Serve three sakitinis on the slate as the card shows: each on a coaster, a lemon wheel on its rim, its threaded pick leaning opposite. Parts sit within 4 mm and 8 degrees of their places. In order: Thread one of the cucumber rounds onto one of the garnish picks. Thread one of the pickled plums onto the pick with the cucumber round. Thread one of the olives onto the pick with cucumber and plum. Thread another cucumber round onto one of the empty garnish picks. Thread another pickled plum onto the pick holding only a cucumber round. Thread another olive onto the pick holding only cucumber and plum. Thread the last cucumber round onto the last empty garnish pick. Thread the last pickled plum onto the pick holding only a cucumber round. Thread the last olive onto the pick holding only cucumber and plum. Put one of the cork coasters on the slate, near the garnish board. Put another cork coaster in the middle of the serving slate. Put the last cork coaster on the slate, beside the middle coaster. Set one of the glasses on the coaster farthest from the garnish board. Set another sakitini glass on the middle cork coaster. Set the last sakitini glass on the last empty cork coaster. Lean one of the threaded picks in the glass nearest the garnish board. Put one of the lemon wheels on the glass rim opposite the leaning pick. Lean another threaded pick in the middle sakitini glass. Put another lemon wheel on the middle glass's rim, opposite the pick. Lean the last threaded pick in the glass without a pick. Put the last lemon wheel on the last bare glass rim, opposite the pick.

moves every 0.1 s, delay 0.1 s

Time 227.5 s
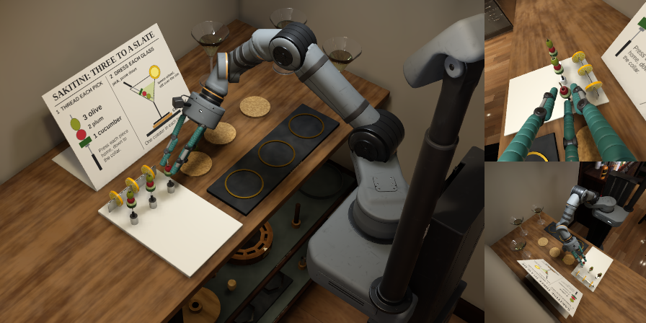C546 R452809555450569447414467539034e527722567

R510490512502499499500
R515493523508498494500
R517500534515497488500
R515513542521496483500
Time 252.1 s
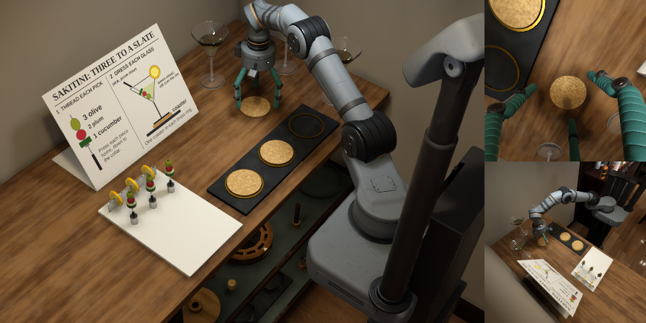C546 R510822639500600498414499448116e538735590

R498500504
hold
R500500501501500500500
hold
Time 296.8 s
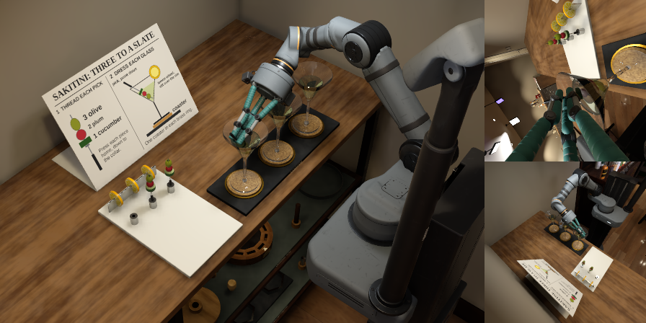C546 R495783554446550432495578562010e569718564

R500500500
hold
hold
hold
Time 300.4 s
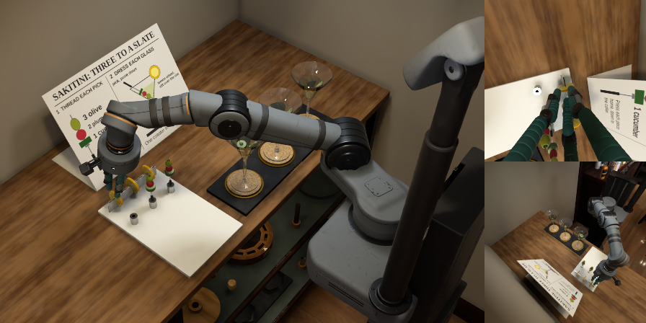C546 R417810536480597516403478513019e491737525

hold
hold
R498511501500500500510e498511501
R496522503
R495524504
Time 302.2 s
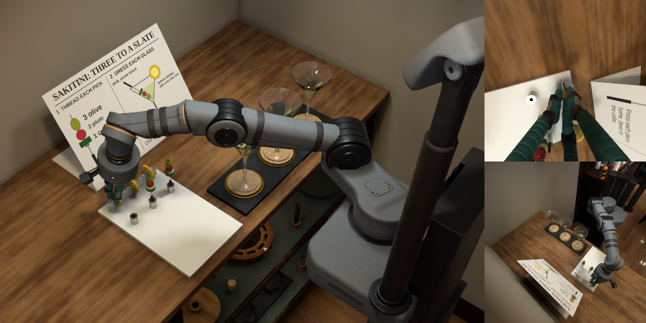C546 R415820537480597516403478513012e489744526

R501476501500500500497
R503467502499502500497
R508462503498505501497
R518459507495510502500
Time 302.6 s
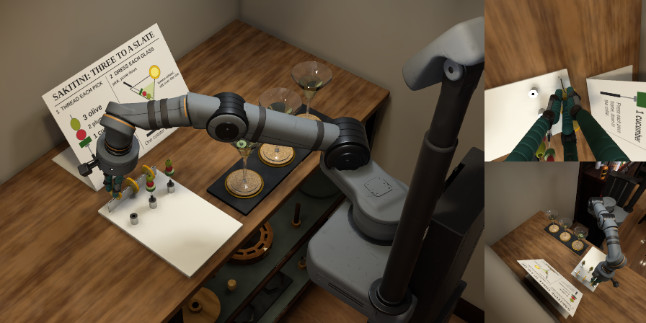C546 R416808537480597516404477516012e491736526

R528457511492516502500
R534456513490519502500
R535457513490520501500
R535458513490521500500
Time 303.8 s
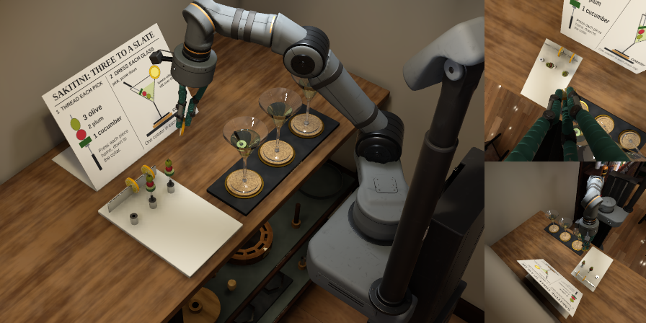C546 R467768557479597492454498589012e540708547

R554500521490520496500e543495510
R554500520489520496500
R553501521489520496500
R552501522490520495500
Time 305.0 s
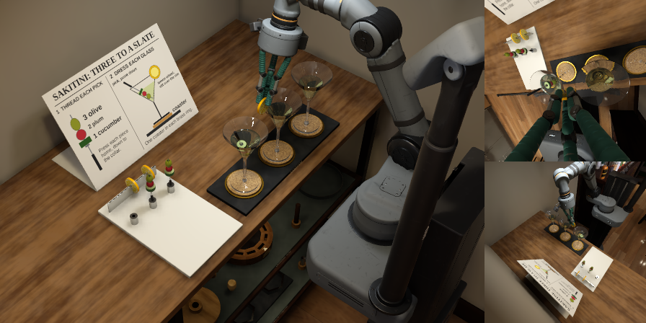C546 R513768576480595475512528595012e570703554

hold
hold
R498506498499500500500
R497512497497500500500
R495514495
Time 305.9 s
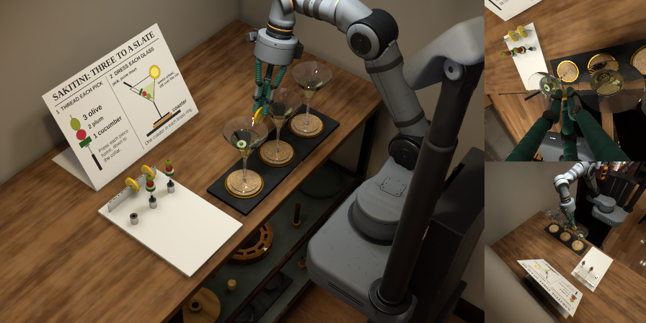C546 R510776573480594472512530594012e569705554

R497507497
hold
hold
hold
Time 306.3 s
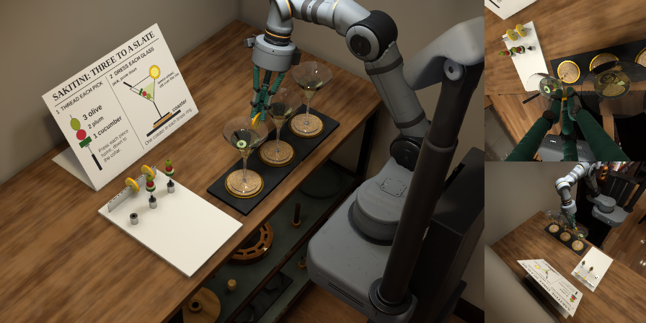C546 R509778572480594473512530595012e568705554

R500500500500500500514
hold
hold
hold
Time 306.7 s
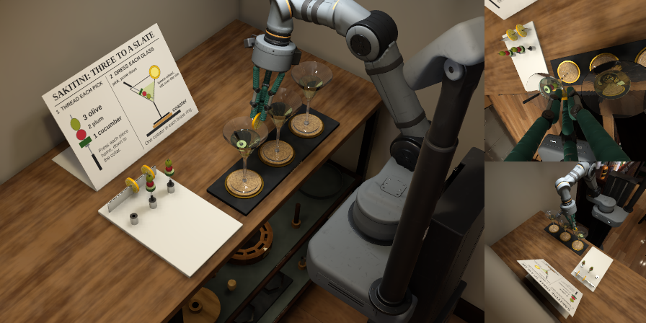C546 R509778572480594473512530595020e568705554

hold
hold
R501494501
R503484504
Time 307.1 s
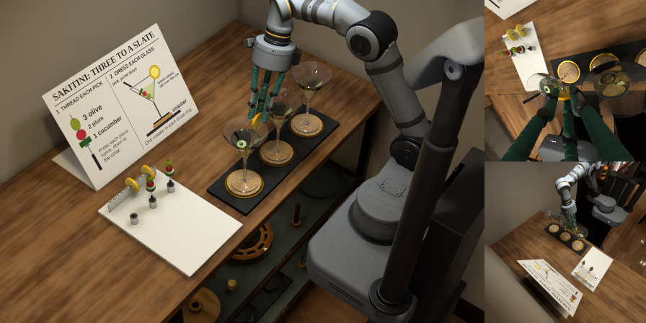C546 R509778572480594472512530595026e568705554

R501474503505497497500
R495469497513492492500
R483474485519487489500
R470486473522484487500
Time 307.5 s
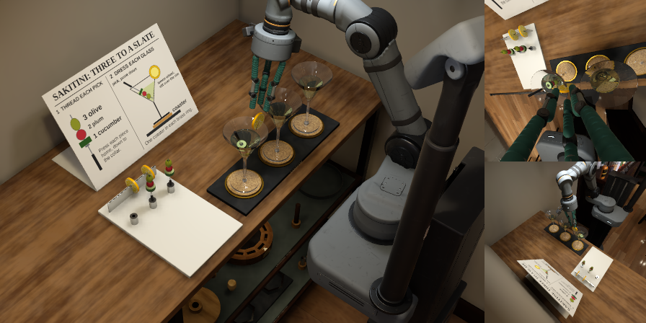C546 R508766572488598483507518598026e563701549

R463495467522483487500e455502472
R460499466521482489500e452505471
R460500465520482490500e451507469
R460499465520483491500e451509467
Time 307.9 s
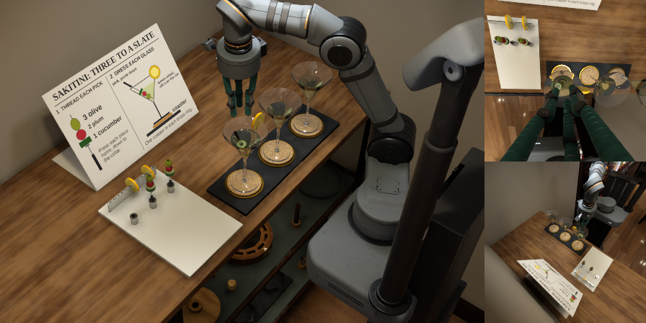C546 R493764558505599514482487597026e543702536

R460501465520483492500
R461504465519483493500
R462510467520483493500
R464518469521484494500
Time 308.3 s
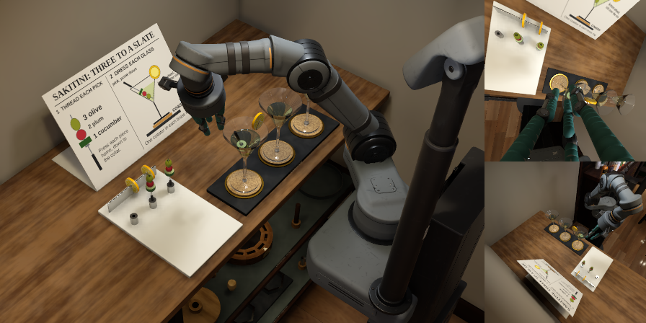C546 R476765542509589544456464582026e523707520

R467527472521484495500
R472535477521485497500
R477542482520486499500
R481546485519488501500
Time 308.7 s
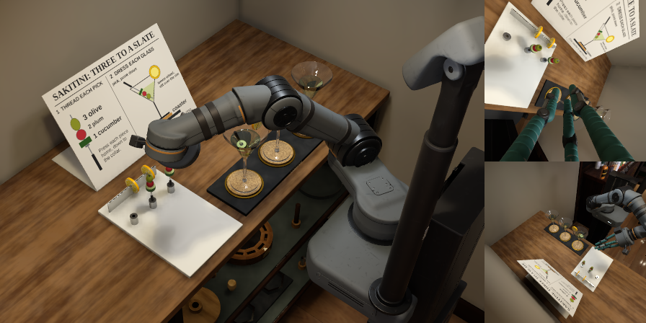C546 R462778531502570571437446556026e512719502

R482547486518489502500
R482548486517490504500
R482548487517491506500
R482548489518491509500
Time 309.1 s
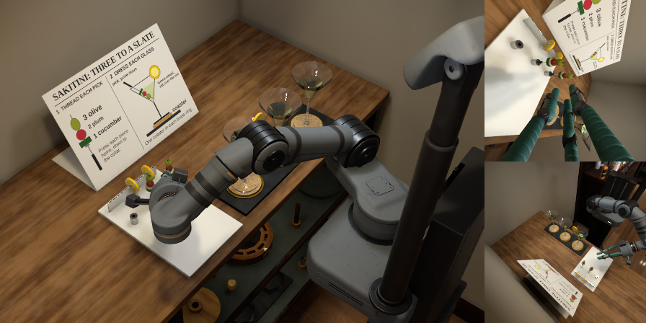C546 R454798525488547587433431528026e505740488

R479546497518491513500
R476542509518490517500
R478531518515491518500
R485517521510494514500
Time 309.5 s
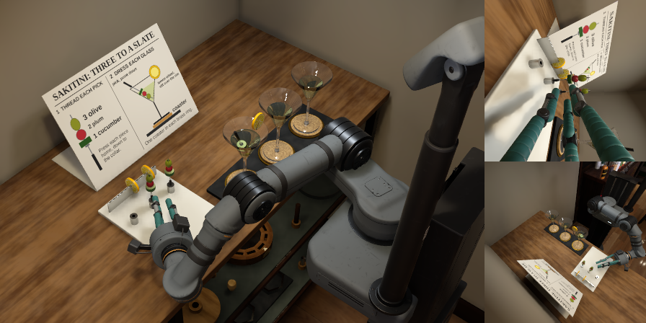C546 R445817525470517594447415498026e500766482

R491506517505496509500
R496502511502498505500
Re518526515
R499500501
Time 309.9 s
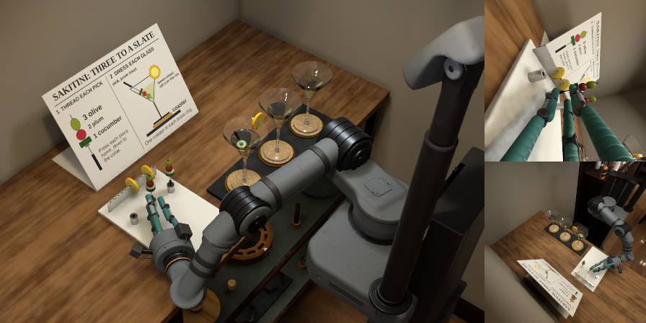C546 R441820531464506593458410489026e500772484

R500500501500500500500
hold
Re519523514
hold
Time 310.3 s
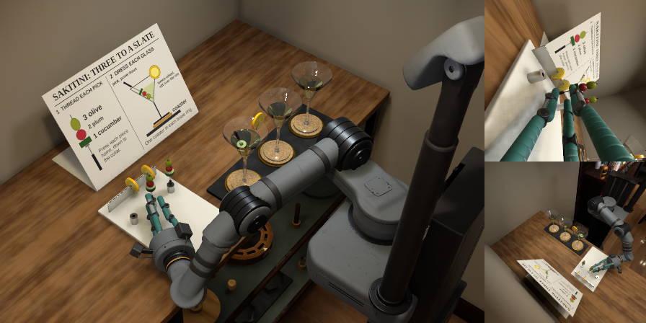C546 R441820531464506593458410489026e503775486

hold
hold
hold
R500500500
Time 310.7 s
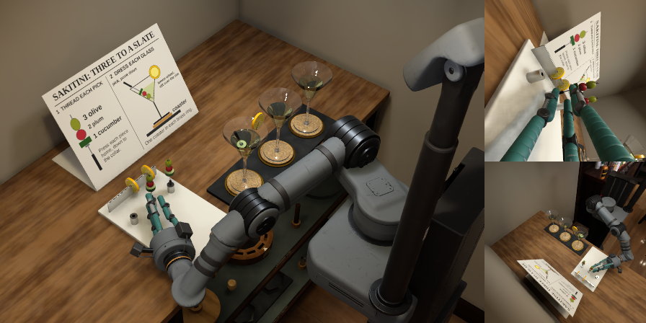C546 R441820531464506593458410489026e504777488

R500500501500500500491
R500500500
hold
hold
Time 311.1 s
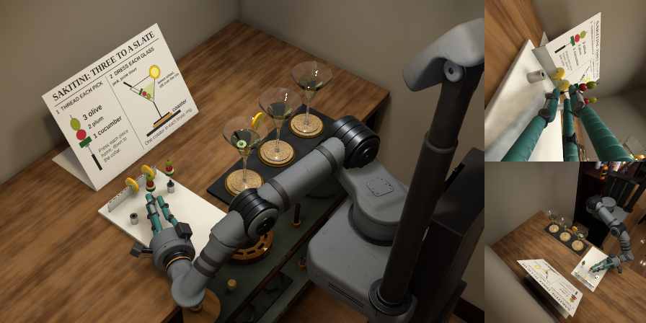C546 R441820531464506593458410489017e504777488

R500500501
R498501502e501506503
R497502505500500501500e503508506
R496502508e503507508
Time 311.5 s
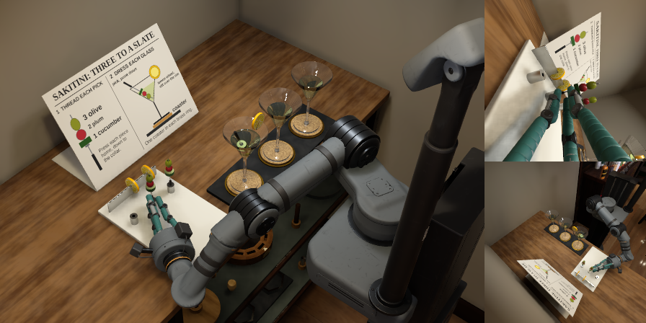C546 R440820531464506593458410489017e505779489

R496501511e502507509
R495500511e503506510
R496501511e502506509
R497501507
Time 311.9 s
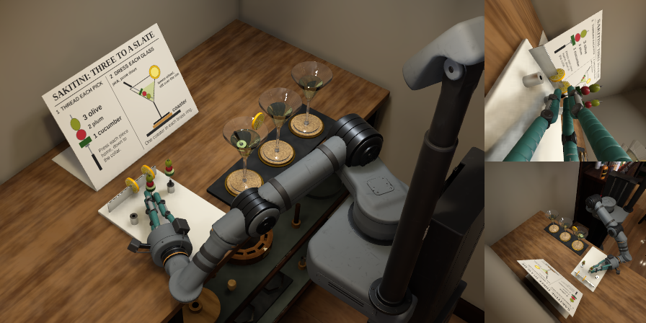C546 R439820536464506593459409490017e506782493

hold
hold
hold
R500500500500500500492
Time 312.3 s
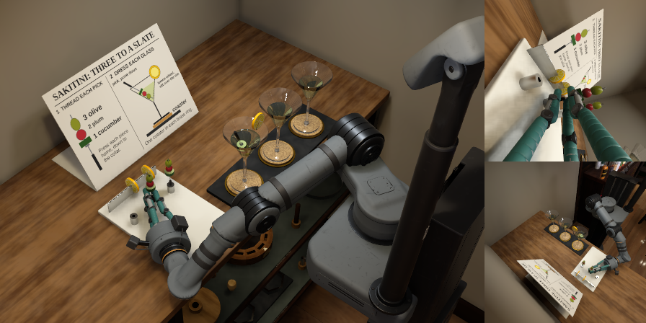C546 R438820537464505593459409489017e506782493

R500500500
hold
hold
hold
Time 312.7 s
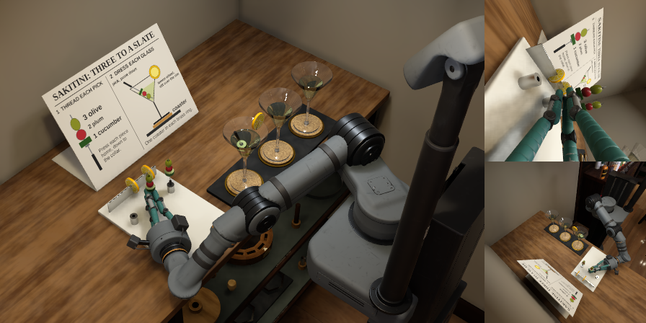C546 R438820538464505593459409489010e506782493

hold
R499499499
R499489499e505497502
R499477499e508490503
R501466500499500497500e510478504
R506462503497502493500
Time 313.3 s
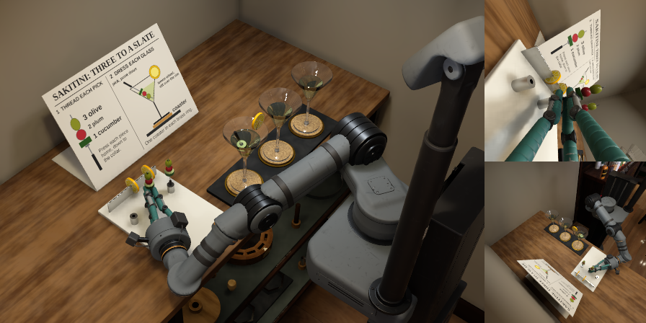C546 R438814537464506593458410490011e509777494

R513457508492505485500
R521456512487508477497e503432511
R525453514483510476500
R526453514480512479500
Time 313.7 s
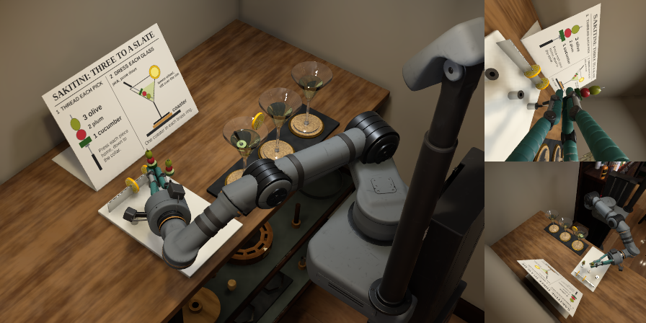C546 R445795541475527593436423506009e512751499

R526454515477514484500
R526454514476515488496
R529456515475518492500
R532459515473520495500
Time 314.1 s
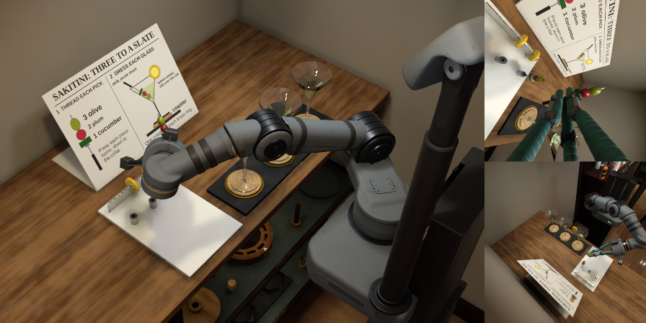C546 R456775547502560580426447542009e510726510

R537466518471523499509
R542473521470526501490
R546483523469528504500
R547491524468529507508e532480556
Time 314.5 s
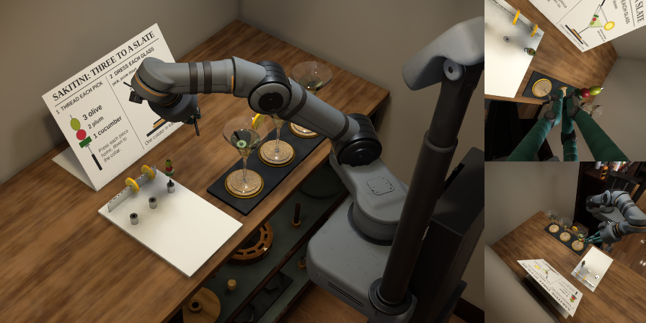C546 R473761555523588542448475581009e514711530

R548497525467528510500e545483558
R547499524466528512500
R544500524466527515500
R541499523466525519500
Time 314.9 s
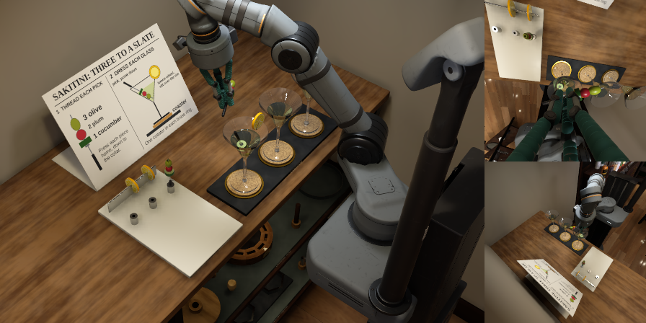C546 R493760566514598486486515598009e536707555

R539498522466523522500
R537498522466522525500
R534502522469520526500
R530509522473517526500
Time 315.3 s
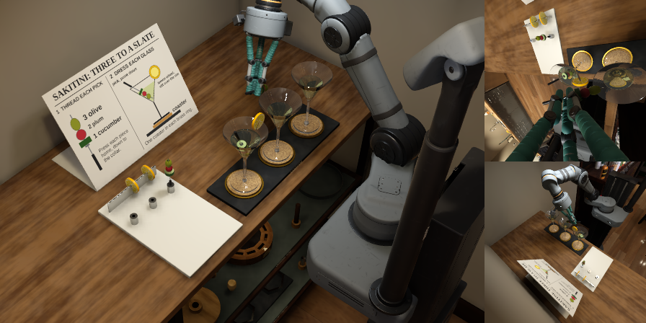C546 R509759575472577443503560580009e568713572

R522520517481512519500e544526518
R514529512490507510500e525525512
R506530506496503504500e510517508
R502525503e503511505
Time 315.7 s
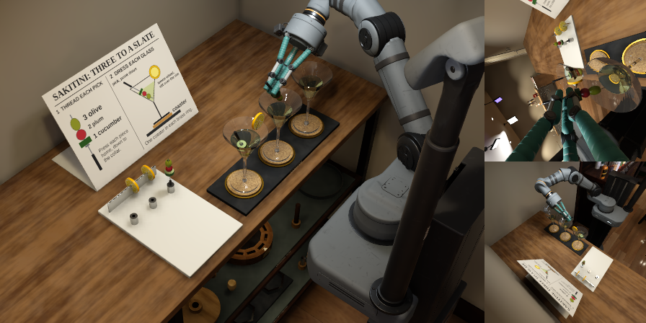C546 R518768582447552433496577563009e580723578

R502515502
R501506501
R501502500
hold
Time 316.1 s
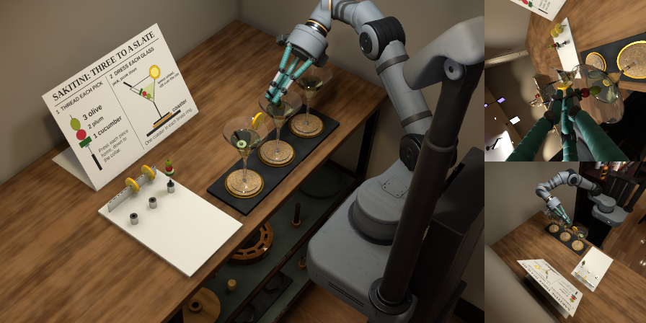C546 R518774582446552434496577563009e581724578

R500501500
hold
hold
hold
R500507500499500501500
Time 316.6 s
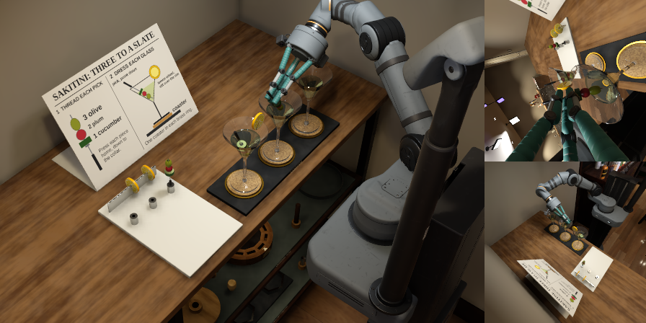C546 R518774582446552434497577563009e581724578

R500514501498500502500
R500516501497500502500
R499513501
R499511500
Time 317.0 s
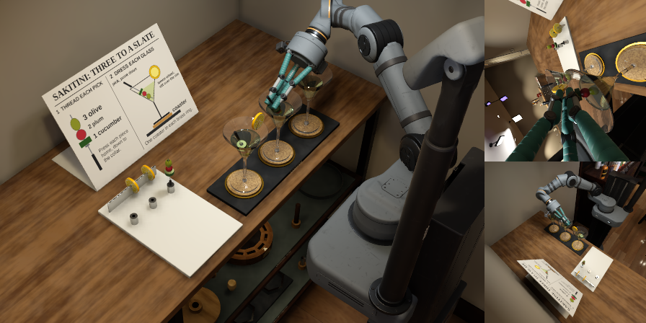C546 R518780583445548432495579561009e580728581

R500509500
R501505500
hold
R500500500
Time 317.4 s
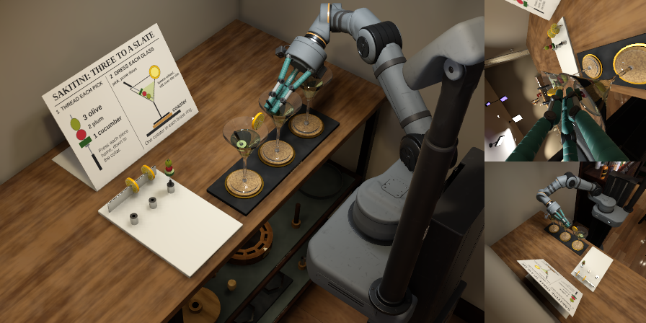C546 R518783583445549432495579561009e580729581

hold
R500500500500500500510
R500500500
hold
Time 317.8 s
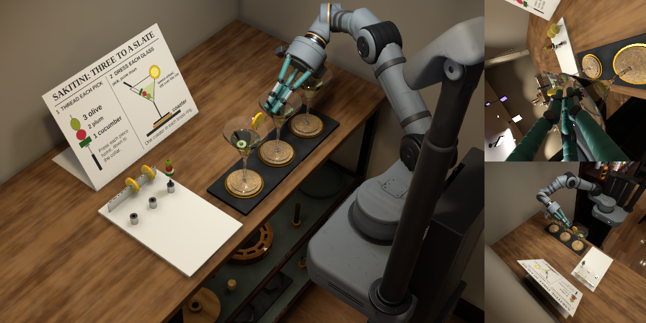C546 R518783582445549432495579561017e580729581

hold
hold
hold
R500500501
